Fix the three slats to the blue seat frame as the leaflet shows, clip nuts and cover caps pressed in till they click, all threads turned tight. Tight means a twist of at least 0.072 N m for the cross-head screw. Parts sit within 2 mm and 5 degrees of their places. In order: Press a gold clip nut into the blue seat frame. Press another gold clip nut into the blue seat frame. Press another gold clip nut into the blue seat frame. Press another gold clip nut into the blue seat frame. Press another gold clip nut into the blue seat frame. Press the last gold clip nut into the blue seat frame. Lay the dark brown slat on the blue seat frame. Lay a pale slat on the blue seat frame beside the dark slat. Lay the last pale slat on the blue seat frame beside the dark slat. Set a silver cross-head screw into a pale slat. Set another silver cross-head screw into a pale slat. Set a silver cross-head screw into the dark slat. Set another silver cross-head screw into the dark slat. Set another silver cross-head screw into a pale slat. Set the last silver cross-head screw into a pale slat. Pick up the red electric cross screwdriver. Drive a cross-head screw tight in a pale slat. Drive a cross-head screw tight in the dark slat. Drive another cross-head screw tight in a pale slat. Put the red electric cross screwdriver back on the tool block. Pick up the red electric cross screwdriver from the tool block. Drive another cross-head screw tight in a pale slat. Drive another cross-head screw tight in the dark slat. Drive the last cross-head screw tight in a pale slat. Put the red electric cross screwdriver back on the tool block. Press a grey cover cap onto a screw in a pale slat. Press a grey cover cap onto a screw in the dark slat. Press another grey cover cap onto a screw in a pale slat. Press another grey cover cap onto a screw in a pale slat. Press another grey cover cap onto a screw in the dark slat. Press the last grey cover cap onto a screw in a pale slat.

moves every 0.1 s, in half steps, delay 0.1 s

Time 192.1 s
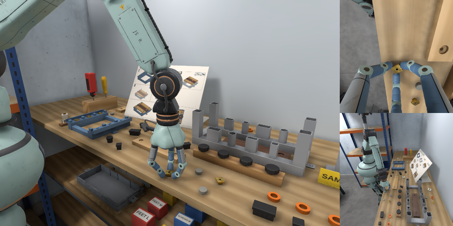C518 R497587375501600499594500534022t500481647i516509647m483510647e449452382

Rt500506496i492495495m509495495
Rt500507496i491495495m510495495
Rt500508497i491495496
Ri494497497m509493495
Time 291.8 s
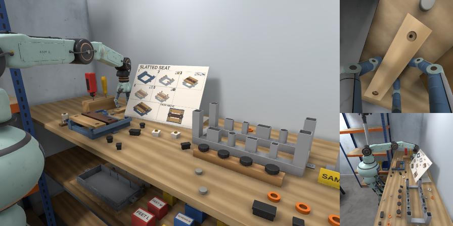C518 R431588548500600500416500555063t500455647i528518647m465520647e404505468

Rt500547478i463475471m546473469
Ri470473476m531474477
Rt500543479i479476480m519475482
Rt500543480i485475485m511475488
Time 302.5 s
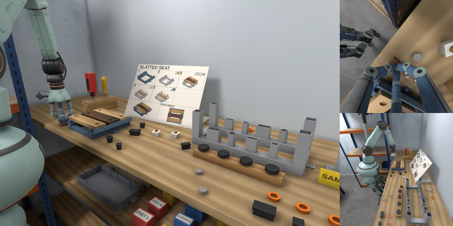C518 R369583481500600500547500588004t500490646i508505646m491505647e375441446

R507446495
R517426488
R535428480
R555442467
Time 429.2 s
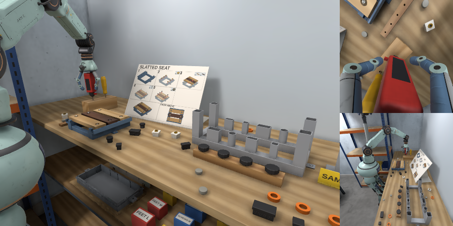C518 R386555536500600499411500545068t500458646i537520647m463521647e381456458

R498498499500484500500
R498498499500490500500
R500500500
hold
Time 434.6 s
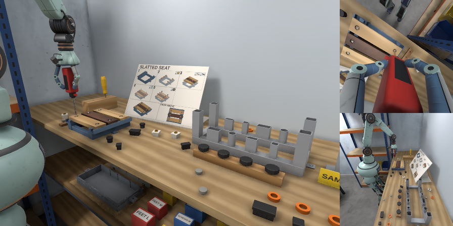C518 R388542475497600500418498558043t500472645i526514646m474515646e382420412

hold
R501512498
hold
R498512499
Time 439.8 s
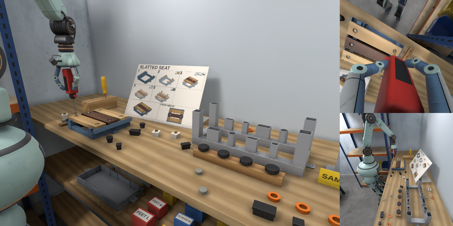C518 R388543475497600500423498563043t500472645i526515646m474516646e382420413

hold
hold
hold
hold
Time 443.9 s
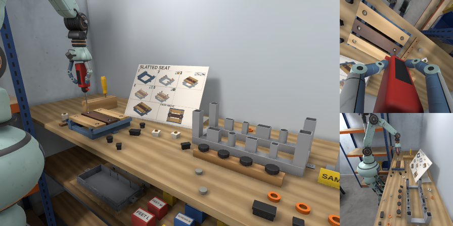C518 R398539487498600500419498558043t500472645i525515646m474515646e385423419

R503518499
R501516498
R498512499
R498512499i464485478m536484478
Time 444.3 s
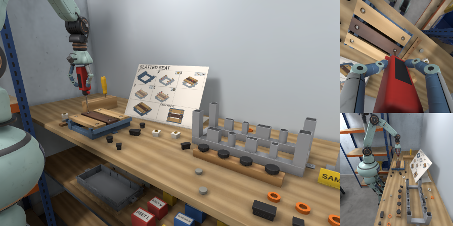C518 R398542487497600501418497558043t500472645i525515646m474515646e386424421

R500512500
hold
R500512500
hold
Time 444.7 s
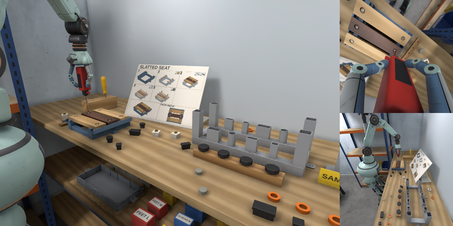C518 R398543487497600501418497558043t500472645i525515645m474516646e386424421

hold
R500514500
hold
hold
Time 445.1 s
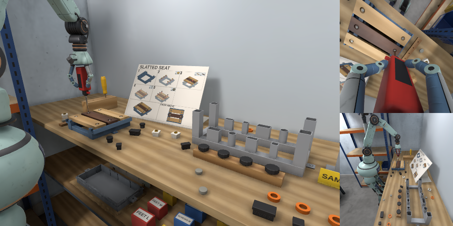C518 R398543487497600501418497558043t500472645i525515645m474516646e386424421

hold
hold
hold
hold
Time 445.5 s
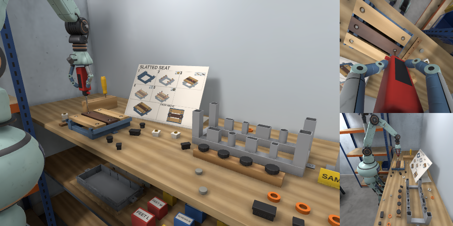C518 R398543487497600501418497558043t500472645i525515645m474516646e386424421

R500514500
hold
R498508499i464486479m536485478
R499504497
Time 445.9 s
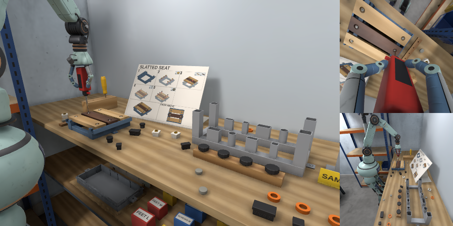C518 R398543487497600501418497558043t500472645i525515645m474516646e386424421

hold
R500504500
hold
hold
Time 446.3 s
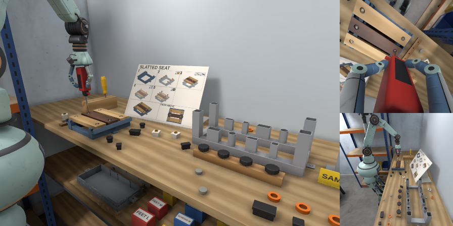C518 R398543487497600501418497558043t500472645i525515645m474516646e386424421

hold
hold
hold
R500504500500502500500
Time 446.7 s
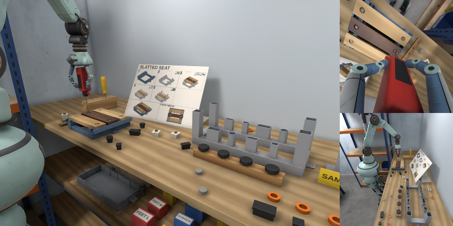C518 R398543487497600501418497558043t500472645i525515645m474516646e386424421

hold
hold
hold
R500504500500502500500
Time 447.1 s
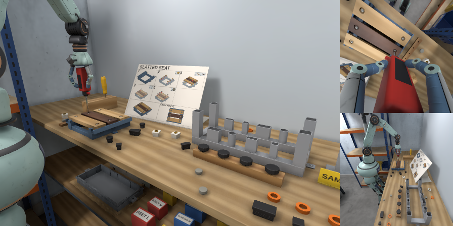C518 R398543487497600501419497558043t500472645i525515645m474516646e386424421

hold
hold
hold
R500504500499502502500
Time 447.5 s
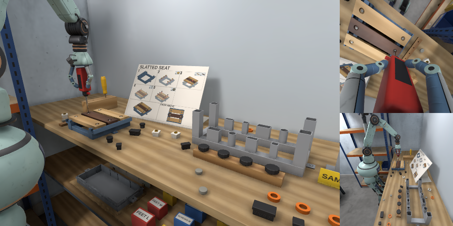C518 R398543487498600501419497559043t500472645i525515645m474516646e386424421

hold
R500502500500502500500
hold
R498504499
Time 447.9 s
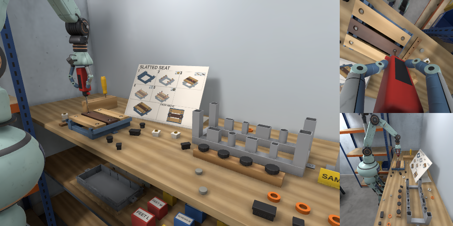C518 R398543487497600501420497560043t500472645i525515645m474516646e386424421

hold
R500504500500502500500
hold
hold
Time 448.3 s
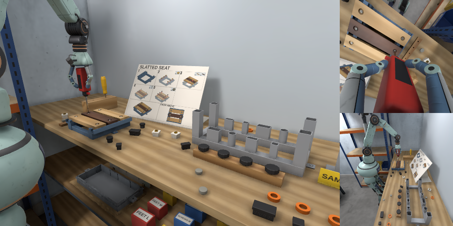C518 R398544487497600501420497560043t500472645i525515645m474516646e386424421

hold
R500502500500502500500
hold
R500504500
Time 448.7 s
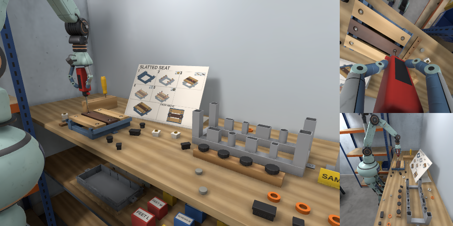C518 R398544487498600501421497561043t500472645i525515645m474516646e386424421

hold
R500504500499502502500
hold
R500502500500502500500
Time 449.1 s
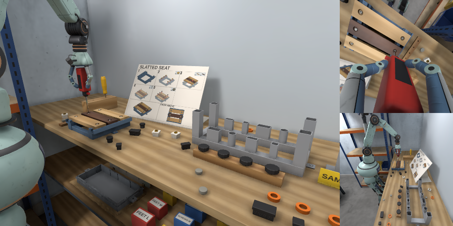C518 R398544487497600501421497562043t500472645i525515645m474516646e386424421

hold
hold
R500504500t500519493i464486480m537486478
R500504500500502500500
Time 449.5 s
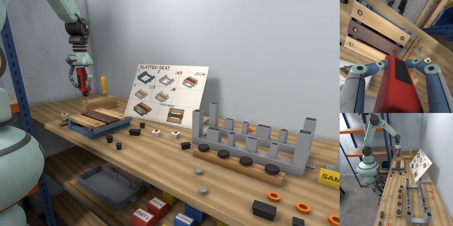C518 R398544487497600501422497562043t500472645i525515645m474516646e386424421

hold
hold
hold
R500502500500502500500
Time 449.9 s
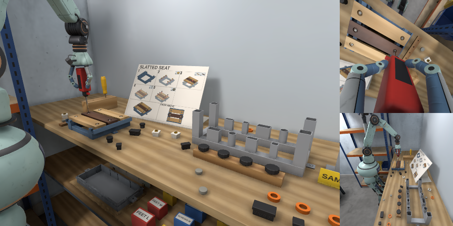C518 R398544487497600501422497563043t500472645i526515646m475516646e386424421

hold
R499504502
R499504502499502502500
hold
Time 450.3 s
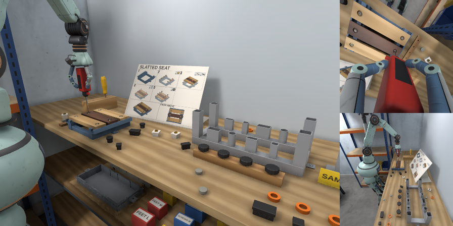C518 R398544487498600501423497564043t500472646i526515646m475516646e386424421

hold
hold
R500502500500502500500
hold
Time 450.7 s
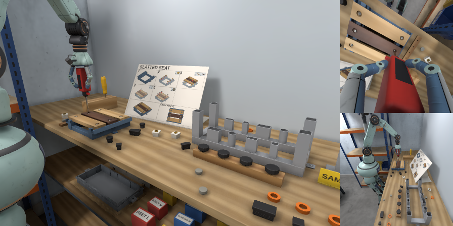C518 R398544487497600501423497564043t500472645i526515646m475517646e386424422

R500504500
R500498500i462487479m537484477
hold
hold
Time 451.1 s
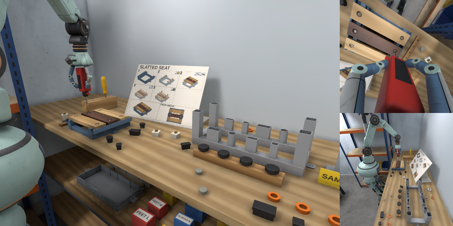C518 R398544487497600501424497565043t500472646i526515646m475517646e386424422

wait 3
R500502500
hold
R500502500500502500500m536484478
R500504500
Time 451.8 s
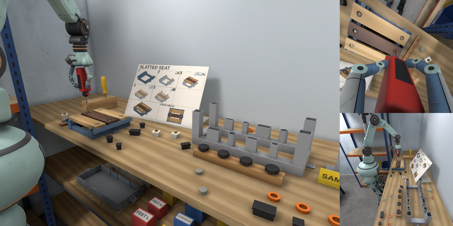C518 R398544487497600501424497565043t500472646i526515646m475517646e386424422

hold
R500504500500502500500i462488479m536483477
hold
hold
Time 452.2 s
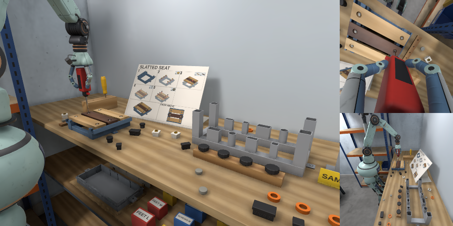C518 R398544487497600501424498565043t500472646i526515646m475517646e386424422

R500498500500500500500
hold
hold
hold
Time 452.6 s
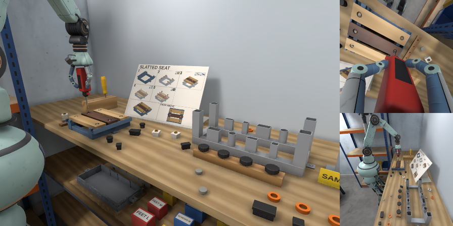C518 R398544487497600500424498565043t500472646i526515646m475517646e386424422

hold
R500500500500494500500
R500500500500486500500
R500500500500482500500m535483478
R500500500500482500500i462487478m536484478
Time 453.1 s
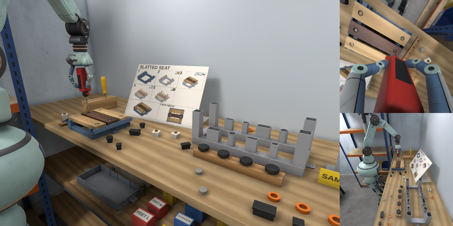C518 R398544487497600500421498561043t500472646i526516646m474516646e386425422

R500500500500488500500
Ri461486477
hold
Rt500518493i462486478
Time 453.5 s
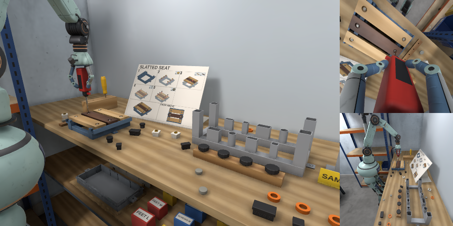C518 R398544487497600500416498554043t500472646i525516646m474516646e386425422

hold
R500496500
R500494500
R500488500
R500484500
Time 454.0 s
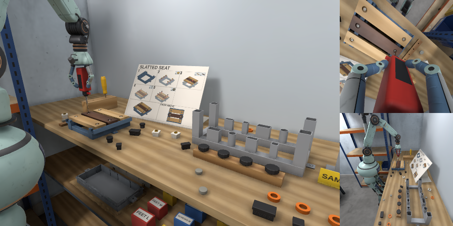C518 R398543487497600500416498554043t500472646i525516646m474516646e386424422

R507480508
R514482521502502501500
R528486539502504501500
R539490551500506500500
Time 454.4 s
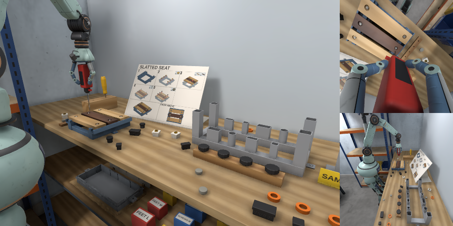C518 R401539491497600501417497555043t500472646i525516646m474516646e387425423

R536492548500506500500
R526496533
R513496518
hold
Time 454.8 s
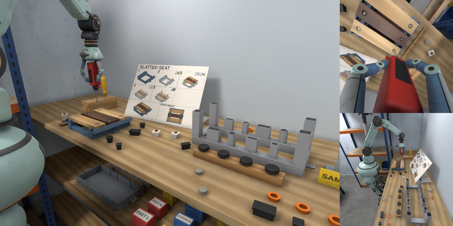C518 R407539499497600500418497557043t500472646i525516646m474516646e390428427

R500498500m537485478
hold
R501500498
R501510498
R501520498499500497500
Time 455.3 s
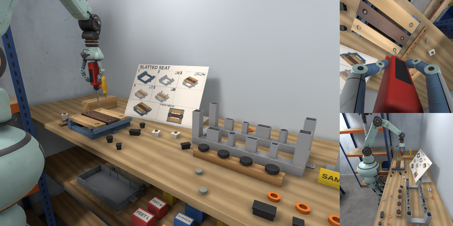C518 R408539499497600501418497557043t500472646i525516646m474516646e390429428

R501520498
R500516500
R500512500
R500512500
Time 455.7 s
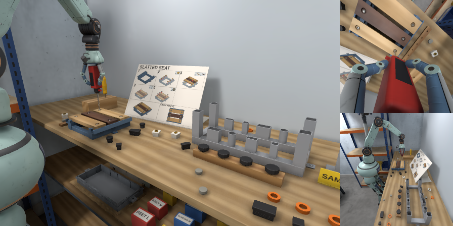C518 R408543499498600500418498557043t500472646i525516646m474516646e390430430

R500514500i463486479m537486478
hold
hold
hold
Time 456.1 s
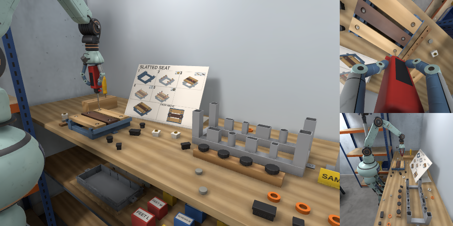C518 R408543499498600501418498557043t500473645i525516646m474517646e390430430

hold
hold
R501514498
hold
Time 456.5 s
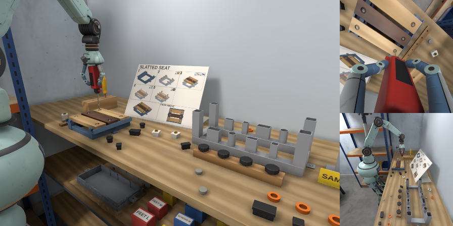C518 R408543499498600501418498557043t500473645i525516646m474517646e390430430

hold
hold
R502514501
hold
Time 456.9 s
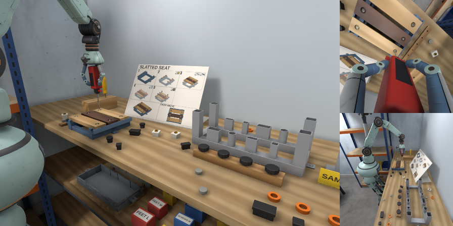C518 R408543499498600501418498557043t500473645i525516646m474517646e390430430

hold
Rt500524488i467480480m532480481
R500508500
R500504500
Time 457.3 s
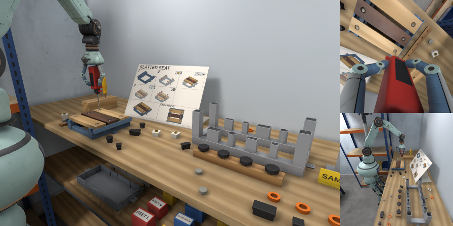C518 R408543499498600500418498557042t500473645i525515646m474516646e391430430

hold
hold
hold
hold
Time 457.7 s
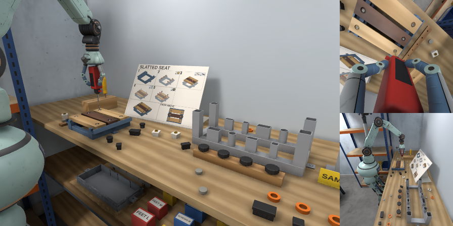C518 R408543499498600500418498557042t500473645i525515646m474516646e391430430

hold
hold
R500504500498502499500
hold
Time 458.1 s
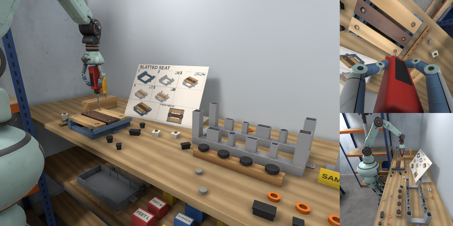C518 R408543499498600500418498558042t500473645i525515646m474516646e391430430

R500504500500502500500
hold
R501504498
hold
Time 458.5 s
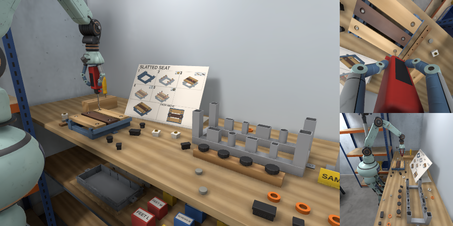C518 R408543499498600500419498559042t500473645i525515646m474516646e391430430

R500504500500502500500
hold
hold
hold
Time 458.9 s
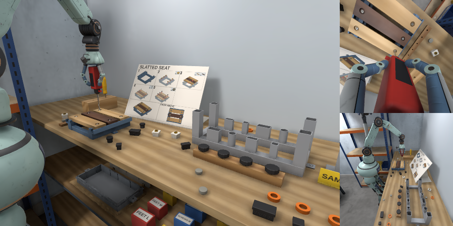C518 R408543499498600500420498559042t500473645i525515646m474516646e391430430

R500504500498502499500
Ri466482480m533482480
hold
hold
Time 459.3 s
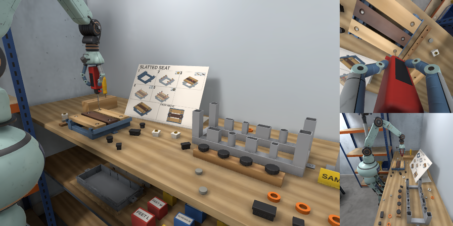C518 R408543499498600500420499560042t500473645i525515646m474516646e391430430

R501504498500502500500
hold
hold
hold
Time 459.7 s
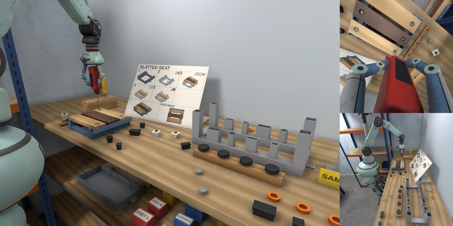C518 R408544499498600500421498561042t500473645i525515646m474516646e391430430

R500504500500502500500
hold
hold
hold
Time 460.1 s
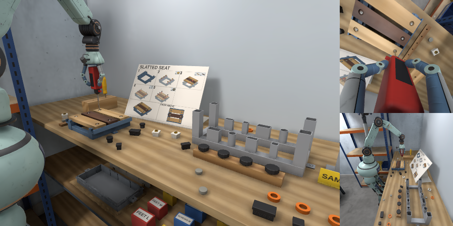C518 R408544499498600500421498561042t500473645i525515646m474516646e391430430

R500506500
R500504500498502499500
hold
hold
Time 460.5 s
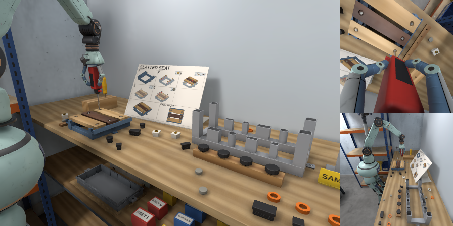C518 R408544499498600500422498562042t500473645i525515646m474516646e391430430

R501504498500502500500
hold
hold
hold
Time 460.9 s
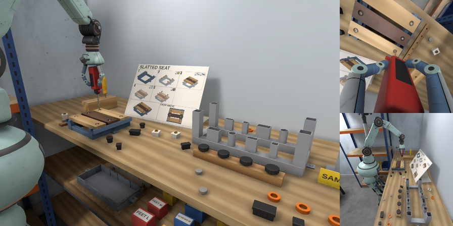C518 R408544499498600500422498563042t500473645i525515646m474516646e391430430

R500506500
R500504500500502500500
hold
hold
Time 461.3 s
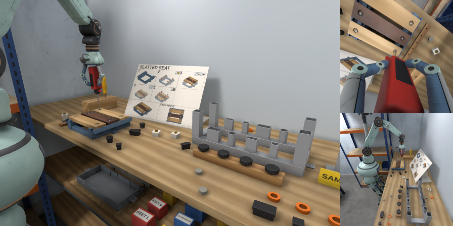C518 R408544499498600501423498563042t500473645i525515646m474516646e391430430

R500504500498502499500
hold
hold
R501504498t500523489i466483480m534482480
